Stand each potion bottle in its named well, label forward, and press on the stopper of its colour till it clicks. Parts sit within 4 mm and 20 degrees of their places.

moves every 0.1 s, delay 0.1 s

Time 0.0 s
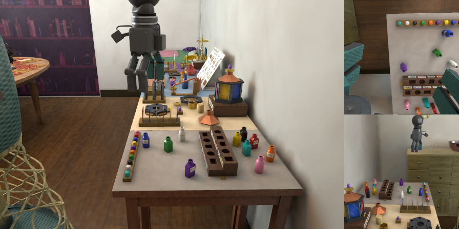C523 R483547414500600500529500596112e395418375

hold
B500500504
B500500513
B500500527
R500500502 B500500540
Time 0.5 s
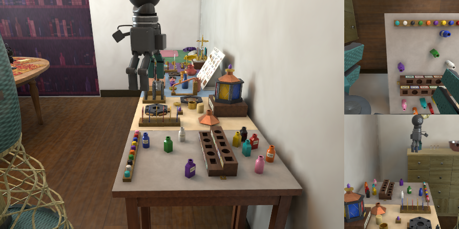C523 R483547418500600500526500596112e396418376

B500500551
B500500560
R500500501 B500500568
B500500573
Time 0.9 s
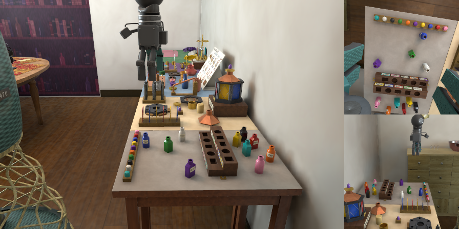C523 R484547444500600500510500599112e403418387

B500500575
B500500575
B500500572
B500500566
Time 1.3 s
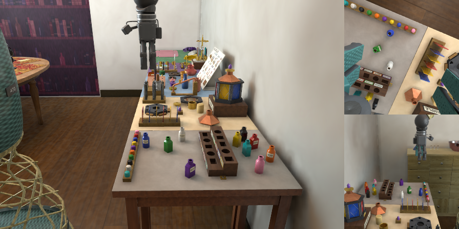C523 R477547480500600500488500599112e412418405

B500500559
B500500549
B500500538
B500500525
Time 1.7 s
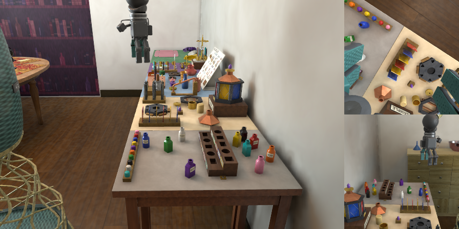C523 R467547504500600500471500596112e415418421

R500500499 B500500511
R501500498
hold
hold
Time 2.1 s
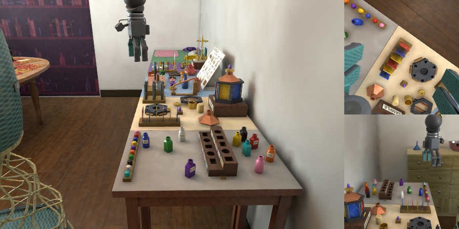C523 R465547508500600500468500595112e416418425

hold
R502506495500498500460
R506512488500496500460
R512517478500493500460
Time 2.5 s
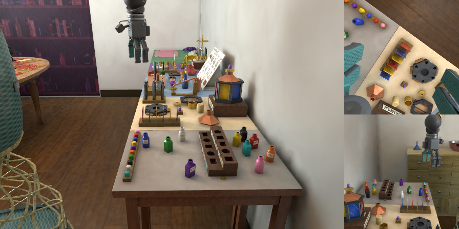C523 R466548507500600500466500594107e416418425

R517519469500490500460
R522522458500487500460
R527524450500486500470
R529525446500485500500e530510461
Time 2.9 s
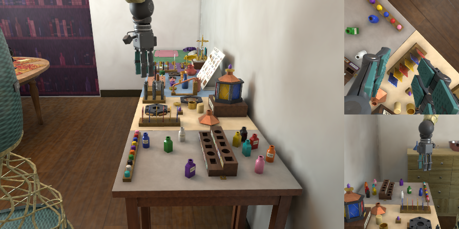C523 R474557492500600500451500587035e425420417

R529525444499485500500e530512459
R529525444499485499500e528513459
R529526445500485499500e526515460
R529526445500485500500e525517460
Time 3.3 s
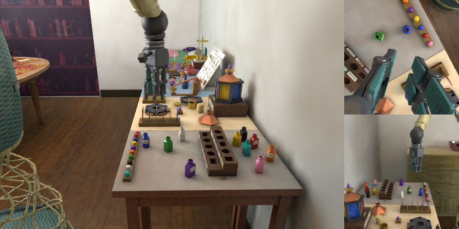C523 R487569468500600500433500574028e438426398

R529526445499484500500e524519460
R529526445499484499500e522520459
R529526445499485499500e520522458
R529524445499485499500
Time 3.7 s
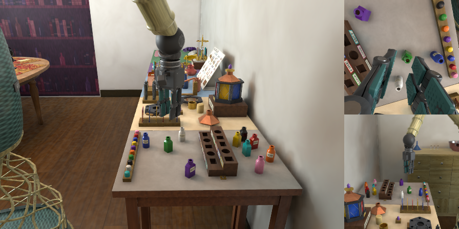C523 R500580443500600500417500556028e449434380

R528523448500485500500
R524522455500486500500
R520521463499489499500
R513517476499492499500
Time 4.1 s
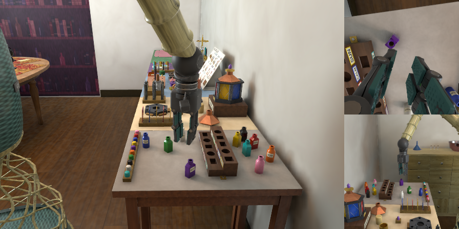C523 R511591422499600501407499537028e456445361

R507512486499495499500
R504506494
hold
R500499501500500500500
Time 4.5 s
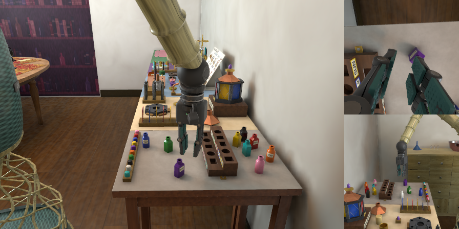C523 R514595416500600500405500531028e459449357

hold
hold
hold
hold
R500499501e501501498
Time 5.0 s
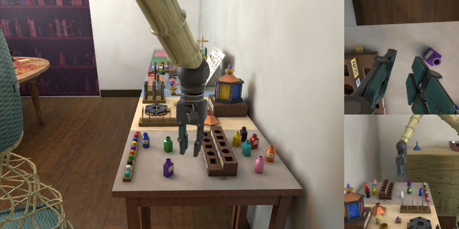C523 R514595416500600500405500531028e459449357

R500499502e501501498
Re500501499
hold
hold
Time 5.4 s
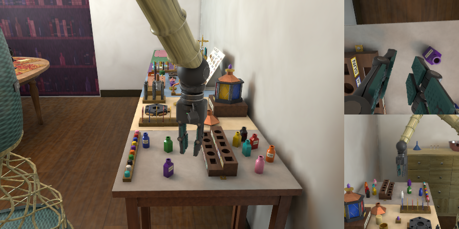C523 R514595417500600500405500531028e459450356

hold
R492502500
R483505500
R472505501
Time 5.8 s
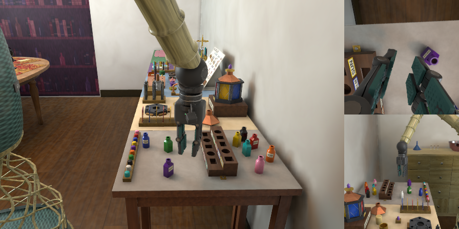C523 R512596417500600500405500531028e459449356

R464505502
R468506501
R479505501e497494505
R490503500e499499501
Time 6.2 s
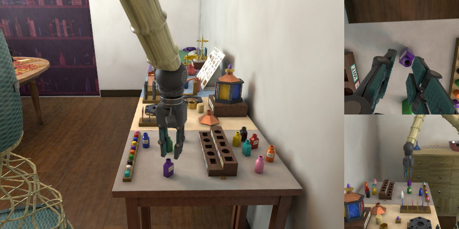C523 R499598417500600500405500531028e456444361

hold
hold
hold
hold
hold
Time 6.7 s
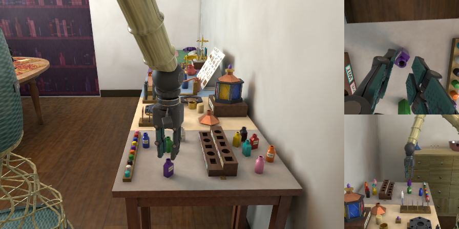C523 R497599417500600500405500531028e455444361

hold
R500500500
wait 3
R499507501
R499513501
R500514501
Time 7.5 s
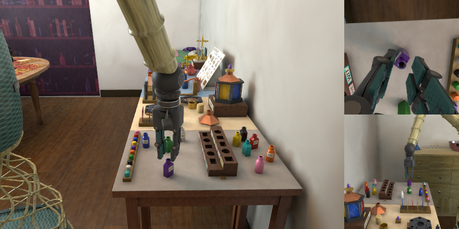C523 R497601417500600500405500531028e456445361

R500510500
R500505500
hold
hold
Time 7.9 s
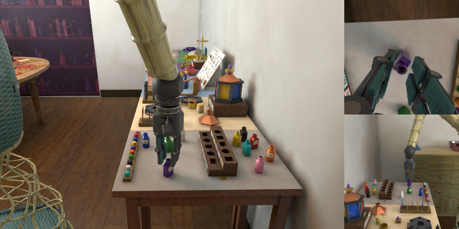C523 R497605417500600500405500531028e458447364

R499500500
R499500500500500500472
hold
hold
hold
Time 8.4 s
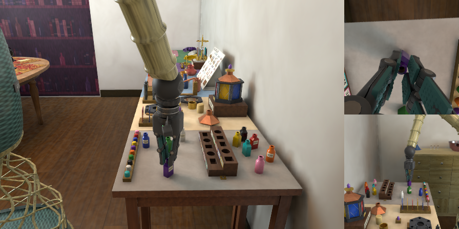C523 R497605417500600500405500531011e458447364

R500499501
R501494501
R502490503
R504489508500505500500
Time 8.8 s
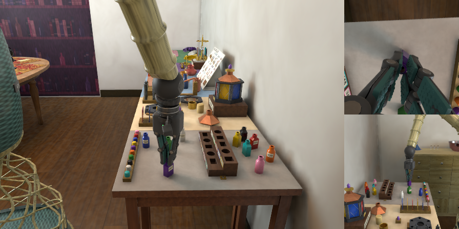C523 R497604418500600500405500531010e458446364

R508491514500511500500
R513493522500521500500e502497523
R518494529500530500500e503497535
R521494535500538499500e503497545
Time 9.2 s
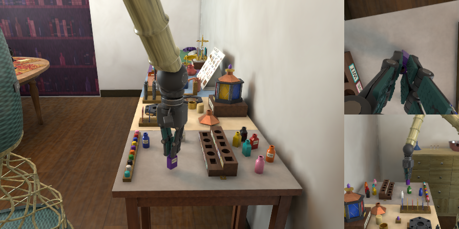C523 R501600423500600500412500547010e458445369

R522494538500543499500
R522494538500546499500
R523495537500546499500
R523495538500545499500
